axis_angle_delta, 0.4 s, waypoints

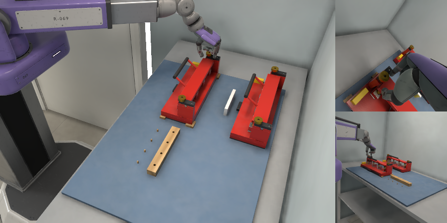R 607 454 126, -2 -2 -100, 94 34 -2, 16, tips 15 22 122, 14 73 123, 6 34 82, -8 30 75, -18 31 68. Base. Camera 945 -551 820, -33 64 -69, 89 46 0

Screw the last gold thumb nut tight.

position: -0.1 1.4 0.0; rotation: 0.03 0.01 1.00 53.9; gripper: 1.6; thumb: 0.0 0.0 0.0; index: 0.2 0.0 0.0; middle: 0.0 0.1 0.3; ring: 0.0 0.1 0.3; little: 0.0 0.2 0.3
base: 0.0 0.1 0.3
